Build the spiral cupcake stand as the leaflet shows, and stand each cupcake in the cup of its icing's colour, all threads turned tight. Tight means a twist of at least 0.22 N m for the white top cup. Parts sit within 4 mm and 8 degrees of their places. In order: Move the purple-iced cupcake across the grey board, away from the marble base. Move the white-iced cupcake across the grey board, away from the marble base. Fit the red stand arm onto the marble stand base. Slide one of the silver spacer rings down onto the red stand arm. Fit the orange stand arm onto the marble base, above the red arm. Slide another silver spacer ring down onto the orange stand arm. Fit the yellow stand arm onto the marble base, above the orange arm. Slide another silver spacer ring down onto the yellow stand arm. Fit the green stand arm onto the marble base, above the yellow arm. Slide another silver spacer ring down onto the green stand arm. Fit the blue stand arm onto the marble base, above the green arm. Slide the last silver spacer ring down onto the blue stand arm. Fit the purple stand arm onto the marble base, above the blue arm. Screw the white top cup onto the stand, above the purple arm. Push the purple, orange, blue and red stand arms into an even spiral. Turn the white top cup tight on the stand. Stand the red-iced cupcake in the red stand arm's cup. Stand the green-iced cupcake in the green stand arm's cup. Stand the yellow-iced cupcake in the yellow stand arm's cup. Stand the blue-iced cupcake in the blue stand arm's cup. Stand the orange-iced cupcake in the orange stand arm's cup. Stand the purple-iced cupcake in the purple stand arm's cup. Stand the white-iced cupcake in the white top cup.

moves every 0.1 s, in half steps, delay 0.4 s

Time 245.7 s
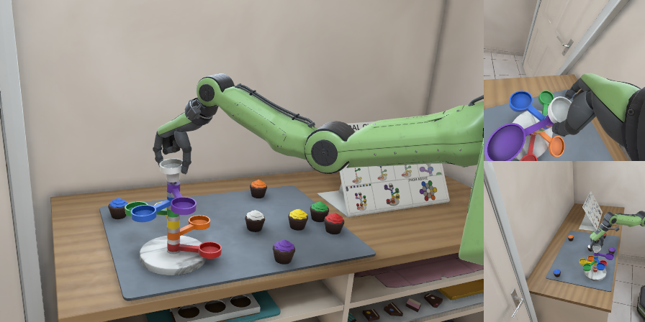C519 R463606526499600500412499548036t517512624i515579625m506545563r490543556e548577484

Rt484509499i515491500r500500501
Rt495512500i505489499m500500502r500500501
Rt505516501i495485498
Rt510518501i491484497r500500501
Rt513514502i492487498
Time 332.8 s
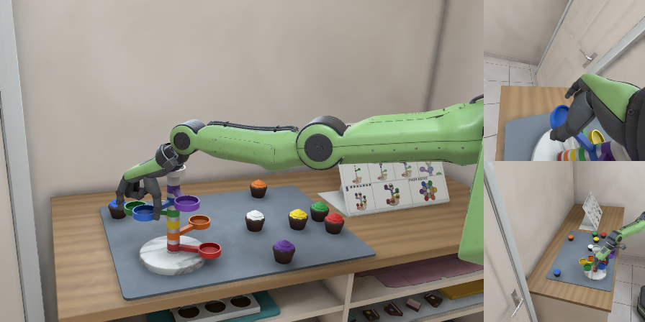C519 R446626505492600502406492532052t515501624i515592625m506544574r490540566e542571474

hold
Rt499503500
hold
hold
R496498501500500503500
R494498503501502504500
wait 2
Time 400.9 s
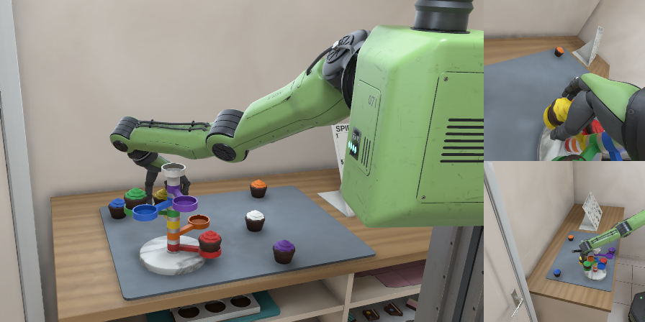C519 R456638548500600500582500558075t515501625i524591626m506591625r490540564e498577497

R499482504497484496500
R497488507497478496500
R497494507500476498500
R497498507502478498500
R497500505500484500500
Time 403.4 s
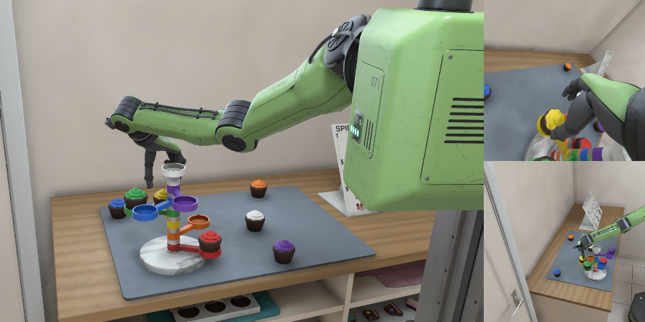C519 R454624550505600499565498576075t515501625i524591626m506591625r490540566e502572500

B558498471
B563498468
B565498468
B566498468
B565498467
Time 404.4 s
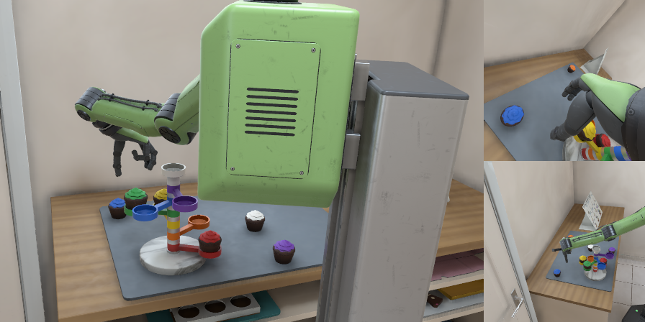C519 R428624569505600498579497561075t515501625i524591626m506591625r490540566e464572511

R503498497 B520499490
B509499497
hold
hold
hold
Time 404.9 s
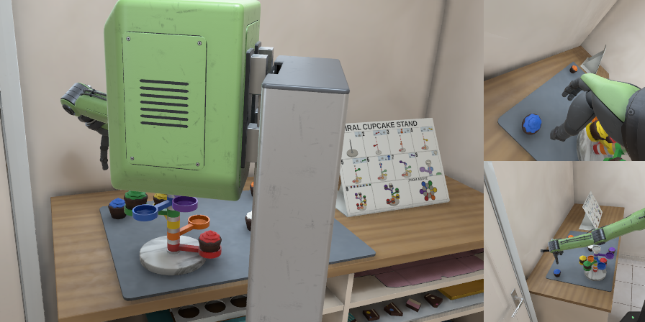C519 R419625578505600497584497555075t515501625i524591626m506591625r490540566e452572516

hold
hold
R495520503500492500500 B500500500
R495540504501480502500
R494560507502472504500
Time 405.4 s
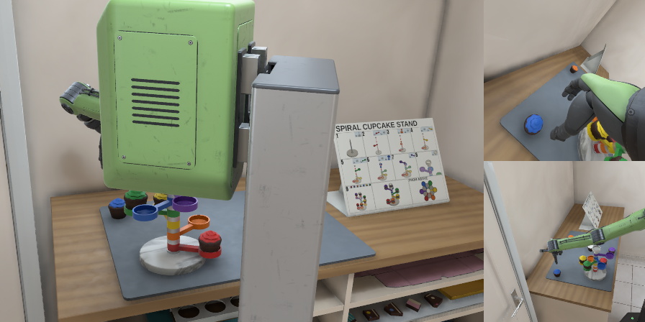C519 R419624578505600497584498555075t515501625i524591626m506591625r490540566e451572516

R491572509502466504500
R491576509500464504500
R493572508503466505500
R495558504503472505500
R496540502502480504500
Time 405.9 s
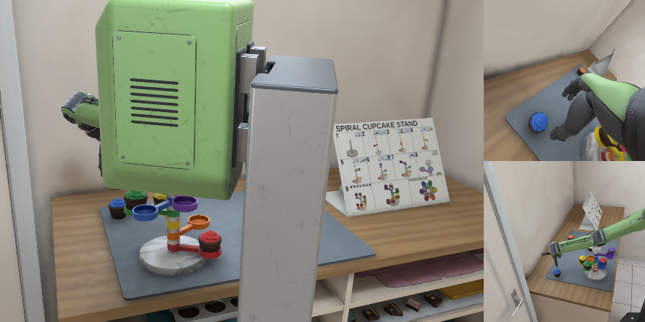C519 R418634580503600498574499567075t515501625i524591626m506591625r490540566e453577514

R498520501501490502500
hold
hold
R497498499500500500500
hold
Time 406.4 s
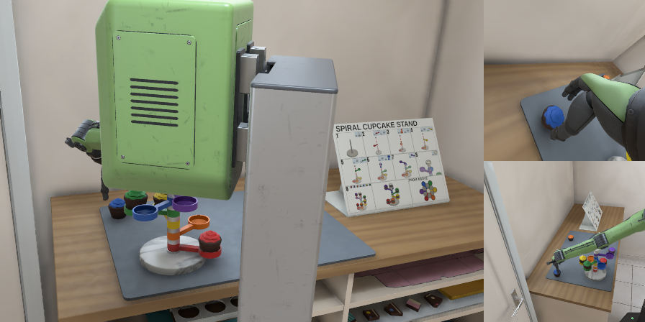C519 R416650581500600500554500584075t515501625i524591626m506591625r490540566e456581511

hold
R500500500
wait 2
R499516498500490500500t500503500i500497500m500496500
R501532497500478500500t500504500i500496500m500495500
R501540497502472499500i500496500
R500538500500474500500t500504500i500496500m500495500
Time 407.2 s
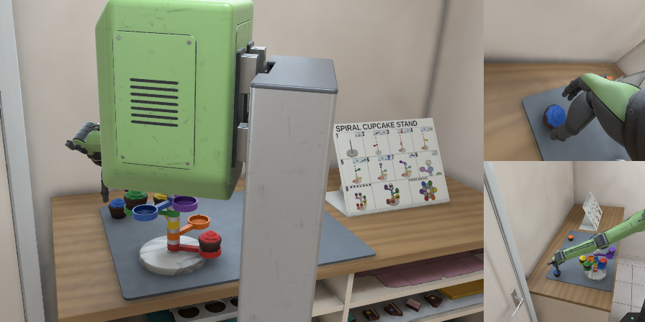C519 R416650581500600500553500585075t515501625i524591626m506591625r490540566e456581511

R500530500500480500500t500504500i500496500m500495500
R500520500500486500500i500496500m500495500
R500512500500492500500t500504500i500495500m500495500
R500506500501496502500t500504500i500495500m500495500
Rt500504500i500495500m500495500
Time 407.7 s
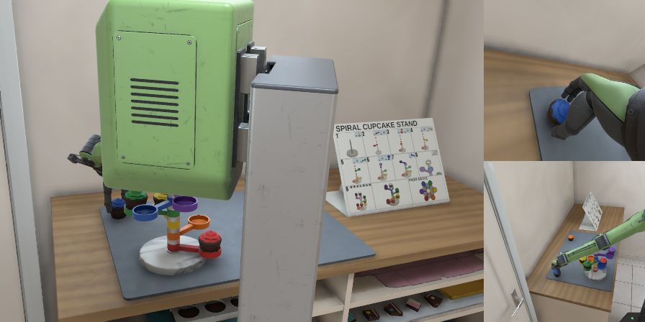C519 R416659581500600500535500594063t515507625i524585626m506584625r490540566e458584510

Rt500504500i500495500m500495500
R499498498500500500500t500499500i500495500m500499500
Ri500495500
Rt500502500i500499500m500498500
Rt500508499i500499499m500496499r500500498
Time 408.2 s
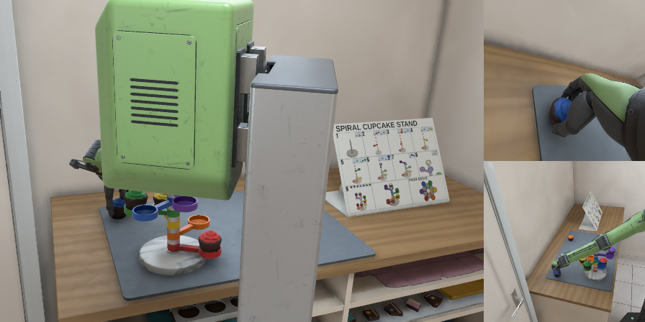C519 R416661581500600500531500595052t515511625i524578626m506577626r490540566e459585509

R497496499r500500497
R485478496t500508500i500497500
R469456490499500498500t500506500m500496499r500500497
R457434483i499496500r500500497
R450418479
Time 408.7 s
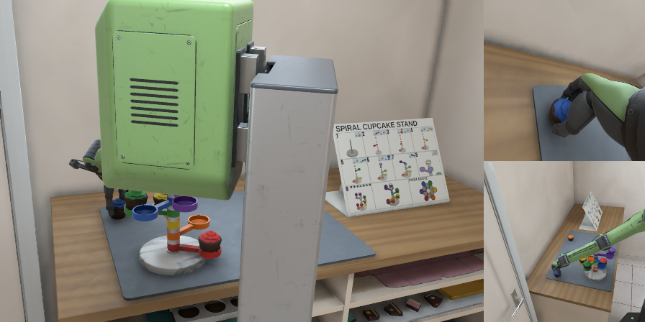C519 R416661581500600500531500595050t515512624i524577625m506576625r490540564e459585509

R451412477499500498500
R455410475r500501498
R458408471
R459408470501498502500
R463410469501496502500
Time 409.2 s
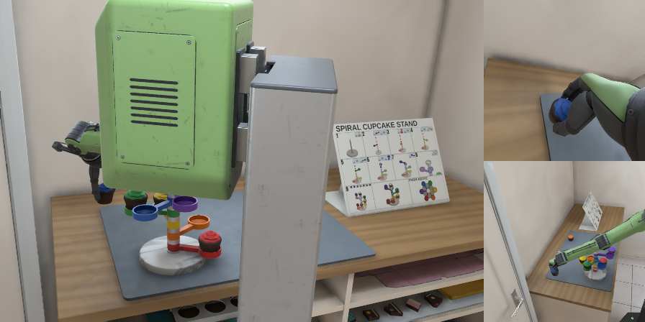C519 R403640576501600500531500595048t515513624i523575625m506575625r490540560e458583511

R468414469499496503500
R476428472498496501500t500507500i500497500m500496500
R483448479
R491474491500498500500
R496490497
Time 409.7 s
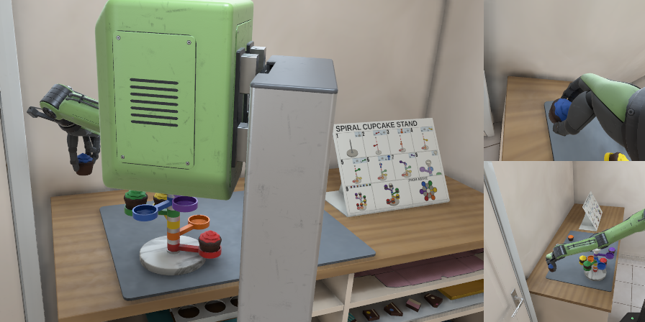C519 R394618568500600500529500596047t515513624i523575625m506575625r490541559e454580512

R500500500500500500500
hold
B500500501
B500500510
B500500526
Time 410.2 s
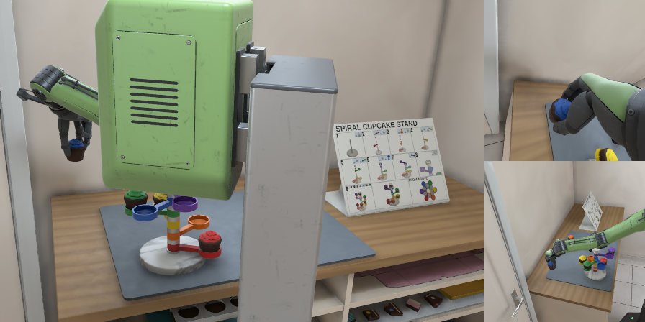C519 R392611566500600500527500596046t515514625i523575626m506574626r490541559e453578513

R497498497 B500500544
B500500557
R496500495 B500500563
B500500564
B500500558
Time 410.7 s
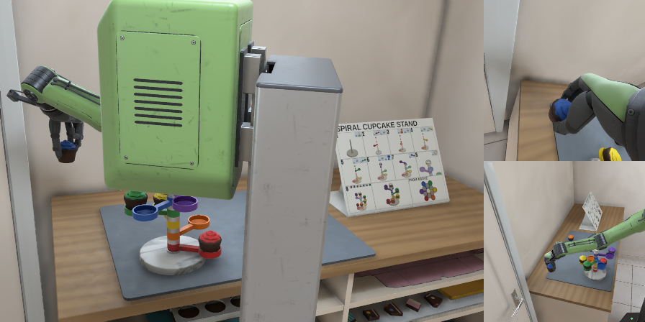C519 R381611559499600500521500598045t515514625i523574626m506574626r490541559e445578509

B500500547
B500500532
R502498502 B500500515
R502498504 B497500504
B490500502
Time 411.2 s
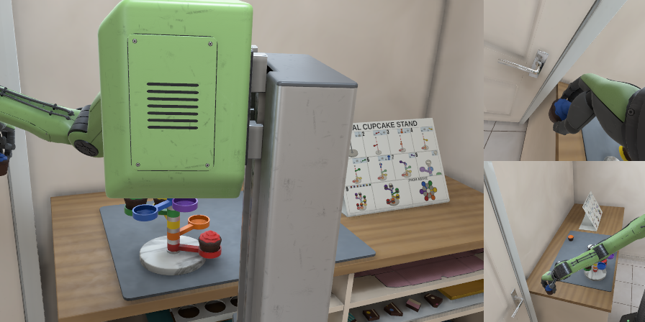C519 R350611530500600500499500600045t515515625i523574626m506574626r490541559e424578497

B482500506
B474500510
B467500513
R504498498 B460499516
B454499519
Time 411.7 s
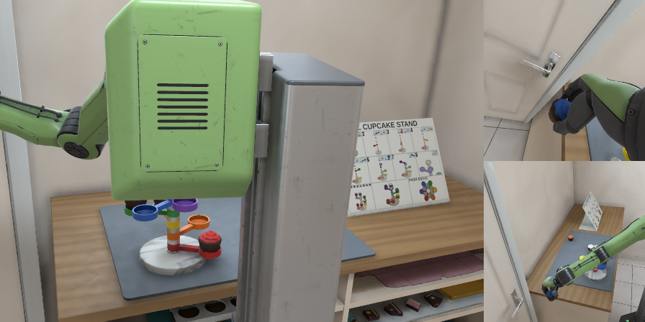C519 R349612526500600500495500600045t515515625i523574626m506574626r490541559e424578495

B448499520
R502498500 B443499522
B438499525
B435498527
B432498528
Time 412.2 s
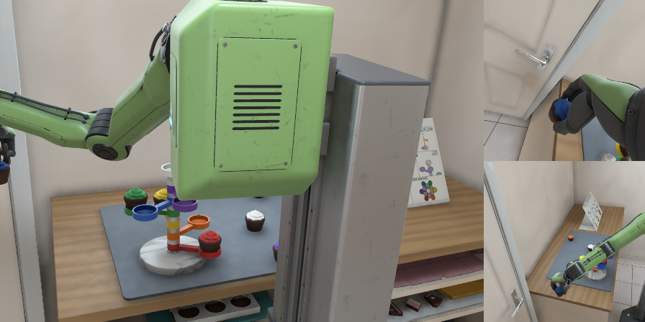C519 R364612521500600500489500599045t515515625i523574626m506574626r490541559e441578495

B430498528
B429498527
B429498529
B429498528
B431498528
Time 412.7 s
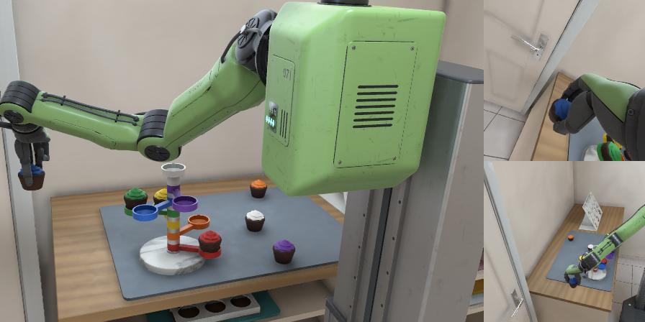C519 R389611515500600500478500598045t515515625i523574626m506574626r490541559e467578497

B433498527
B437498525
B440499523
B445499521
B451499520
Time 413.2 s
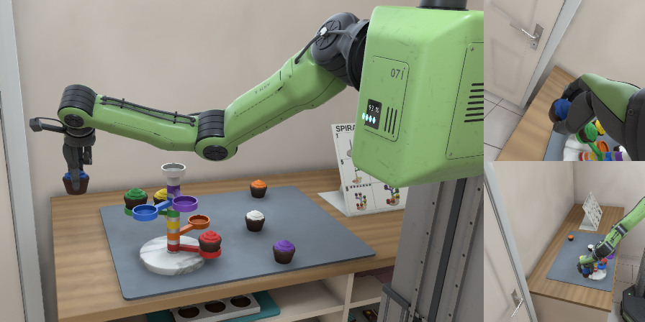C519 R415611511500600500468500595045t515515625i523574626m506574626r490541559e495578502

B457499519
B463499515
B470499512
B477500508
R498500499 B485500505
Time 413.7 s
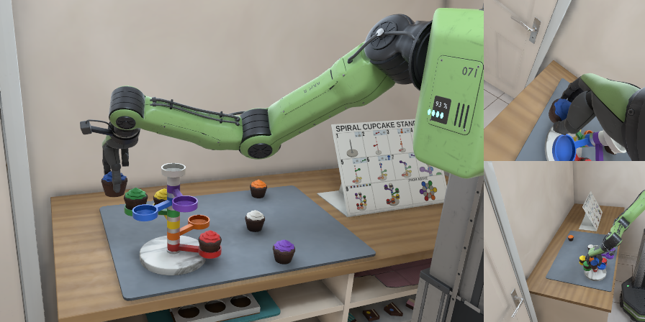C519 R435611511499600500460500592045t515515625i523574626m506574626r490541559e515578508

B493500503
hold
hold
R513506489501502498500 B500500500
R530510483501504498500
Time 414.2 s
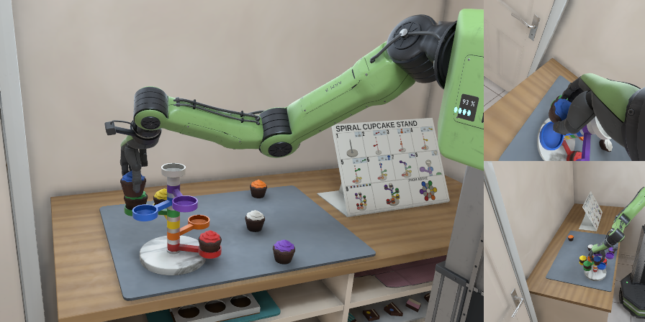C519 R443611512499600500458500591045t515515625i523574626m506574626r490541559e523578511

R536512481500504500500
R531510484
R516506488500502500500
R504502495
hold
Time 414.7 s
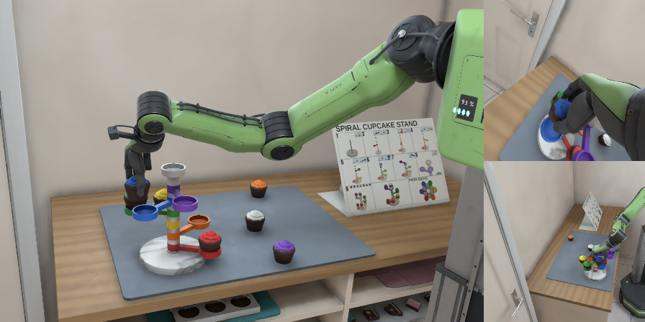C519 R447613509500600500460500592045t515515625i523574626m506574626r490541559e526581511

hold
hold
hold
hold
R500512500500498500500
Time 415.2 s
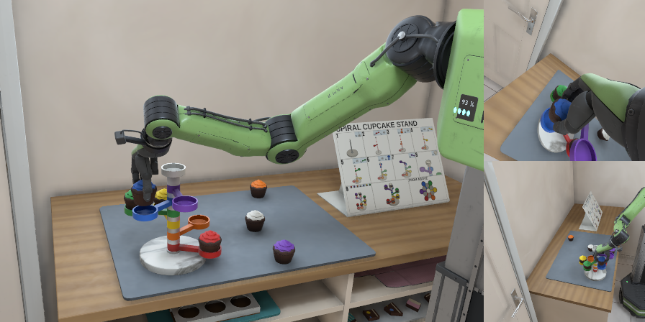C519 R450614507500600500461500592045t515515625i523574626m506574626r490541559e527582512

R500524500500496500500
R500528500500494500500
R500524500500494500500
R501518498500496500500
R501512498
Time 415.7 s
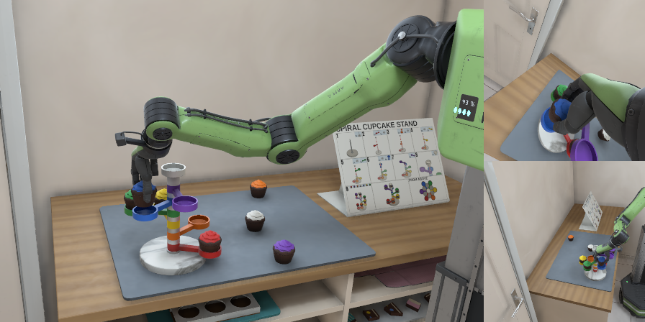C519 R450617507500600500459500591045t515515625i523574626m506574626r490541559e528583512

R501506498500498500500
hold
R500500500
hold
hold
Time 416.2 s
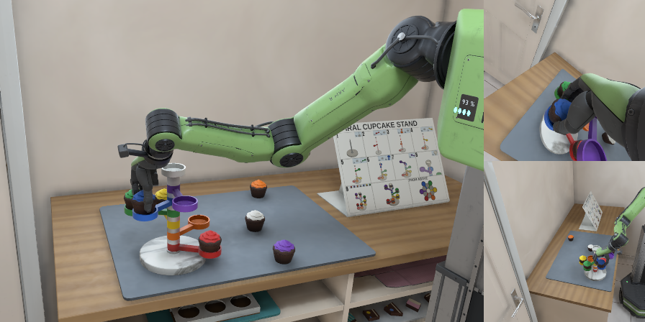C519 R449621507500600500456500590045t515515625i523574626m506574626r490541559e529584512

hold
Rt501502500i500499500m500498500
Rt499500500i500499500m500499500
Rt500498500i500502500m500502500
Rt500497500i500503500m500503500
Rt500496500i500505500m500505500
Rt500493500i500509500m500510500r500500502
Rt500488500i500515500m500515500r500499504
Rt500492499m500512499r500499505
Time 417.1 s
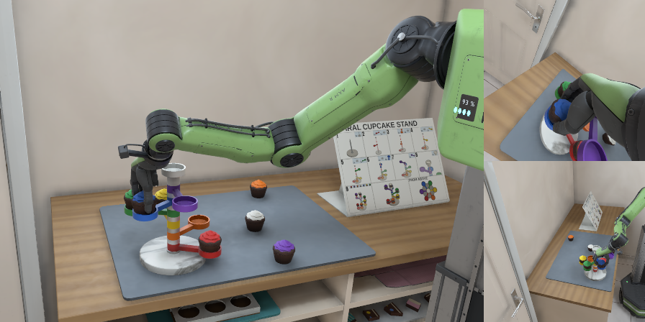C519 R449621507500600500456500590049t515513625i523576626m506576626r490541559e529584512

Rr500499505
Ri500502499
R495494496499500502500r500500502
R480480490496502505500
R468470489493504509500
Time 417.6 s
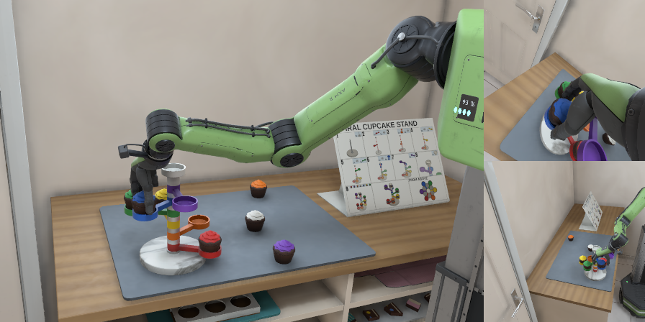C519 R449621507500600500456500590075t515502624i524592626m506591625r490540564e529584512

R460468493493506510500
R462472504493506509500
R465476515495506509500
R464480532498508508500
R465482550500510506500
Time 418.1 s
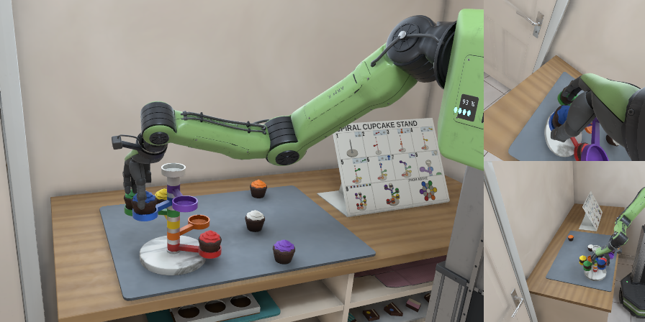C519 R443616506495600496458502591075t515502624i524592625m506592625r490540566e526582509

R468484553500510506500
R477486544501510504500
R486490529499506504500
R494494513
hold
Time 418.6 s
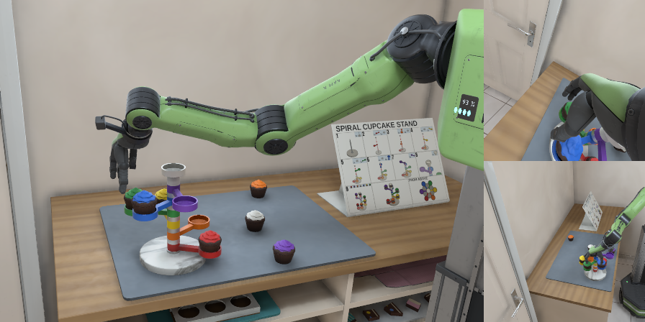C519 R432610516488599494466501594075t515502624i524592625m506592625r490540566e520575509

R502498499500500500500
hold
B500500497
B499500489
B498500476
R503500505 B498500463
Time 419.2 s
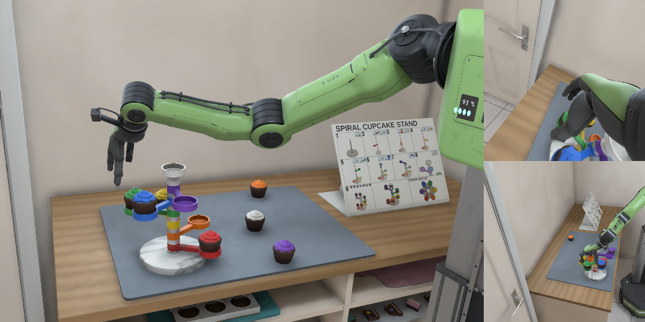C519 R431609519487599495468501595075t515502624i524592625m506592625r490540566e519573510

B497500452
R501500504500500500500 B497500443
B496500435
B496500429
B495500425
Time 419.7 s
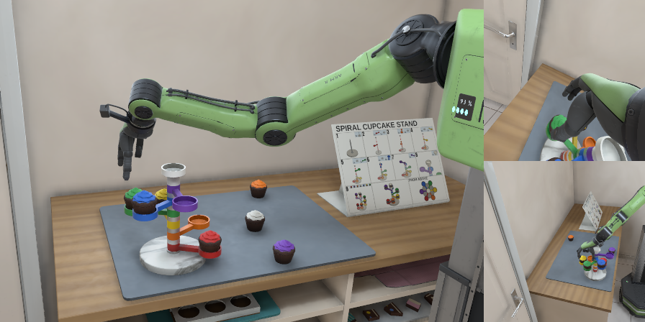C519 R438609535486599496476501597075t515502624i524592625m506592625r490540566e526573521

R502498500 B495500423
B495500423
B496500425
B496500429
B496500435
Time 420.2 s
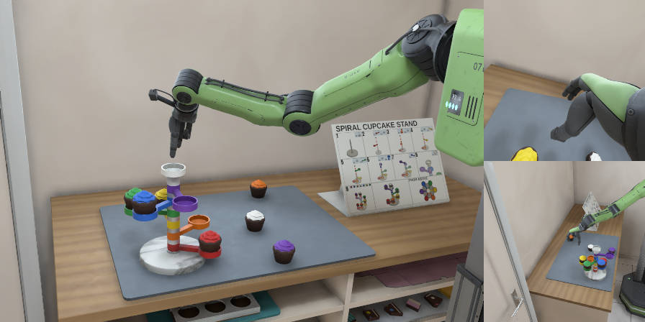C519 R466609581486599500502501600075t515502624i524592625m506592625r490540566e549573545

B496500444
B497500454
R499500498 B497500464
B498500476
R498500496 B499500489
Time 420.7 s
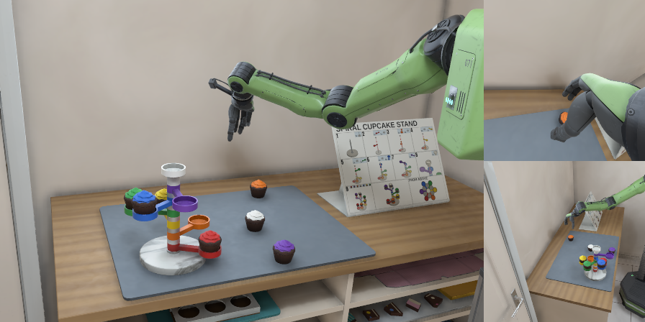C519 R507609618486599503528501596075t515502624i524592625m506592625r490540566e576573562

R496498495
R496500497
hold
hold
hold
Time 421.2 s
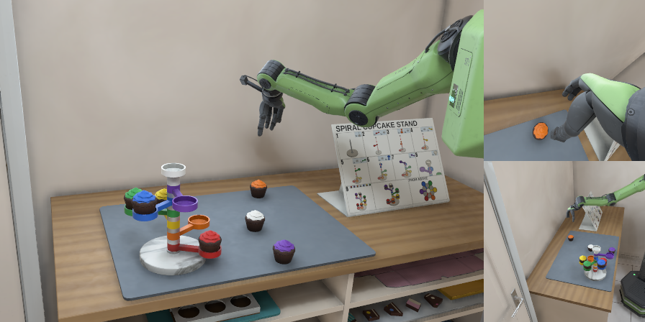C519 R524609629486599505537501593075t515502624i524592625m506592625r490540566e585573565

R500502500
R499512498e500512500
R499528498e500530500
R499542498e500542500
R498550501e499546498
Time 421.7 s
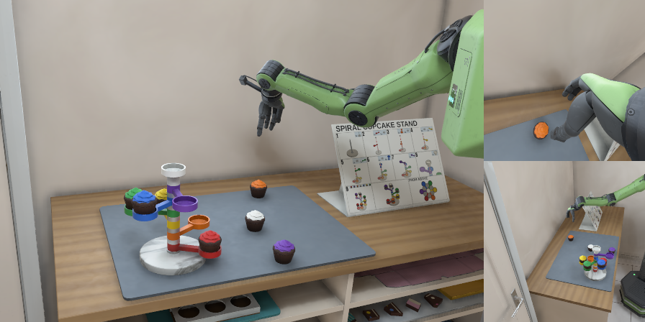C519 R524609629486599505537501593075t515502624i524592625m506592625r490540566e585573565

R498554501e499546498
R500550500e500546500
R499540498e500542500
R499526498e499536503
hold
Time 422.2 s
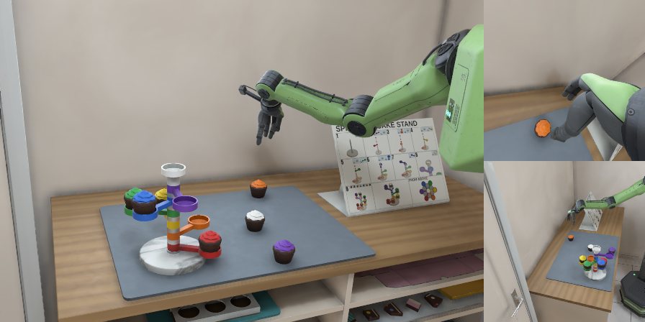C519 R523621629486599504537501593075t515502624i524592625m506592625r490540566e585584565

R500500500
hold
hold
hold
R498518501498492496500
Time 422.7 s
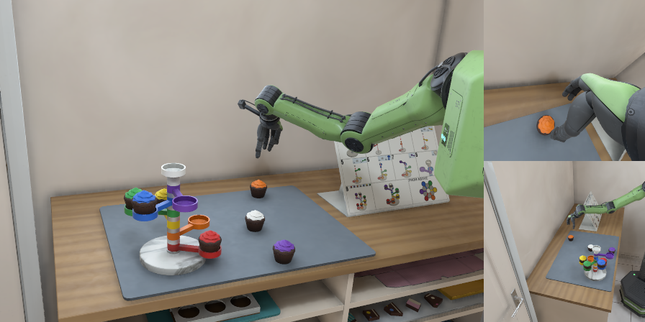C519 R523627629486599504537501593075t515502624i524592625m506592625r490540566e584591565

R496536502497484493500
R495552503497476488500
R494562505497470488500
R494566507499466489500
R494564507499468489500
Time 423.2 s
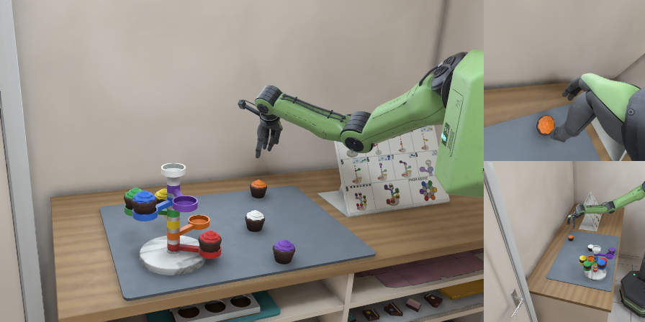C519 R523630629488599503534501594075t515502624i524592625m506592625r490540566e584591565

R495554504500474491500
R496536502500480496500
R500518500
R500506500
hold
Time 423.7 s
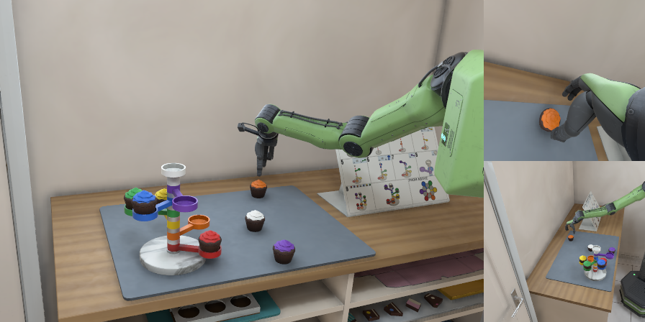C519 R522647630499600499504501600075t515502624i524592625m506592625r490540566e582594562

hold
hold
hold
hold
hold
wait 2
